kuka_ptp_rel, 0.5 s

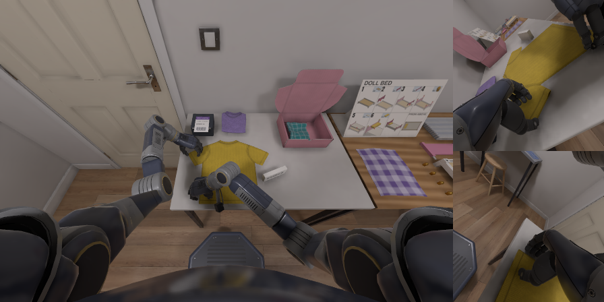R joints -1 12 -46 87 34 -69 -46, 319 106 800, 0 -2 -100, 1 100 -2, 40, tips 15 19 124, 21 75 126, 4 74 125, -12 75 122, -28 77 109. L joints 5 43 14 40 29 -93 -107, 546 177 800, 0 -5 -100, 1 100 -5, 43, tips 15 -18 125, 21 -76 126, 4 -76 126, -13 -76 122, -28 -78 110. Torso joints 637. Base. Head 0 56. Camera 105 1 1486, 56 0 -83, 0 -100 0

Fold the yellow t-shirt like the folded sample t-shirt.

R: PTP_REL {A1 0.08, A2 -0.28, A3 0.03, A4 -0.60, A5 0.01, A6 0.61, A7 -0.56}
R: GRIP(39.8)
L: PTP_REL {A1 0.14, A2 0.08, A3 -0.03, A4 -0.85, A5 -0.03, A6 0.62, A7 -0.45}
L: GRIP(43.2)
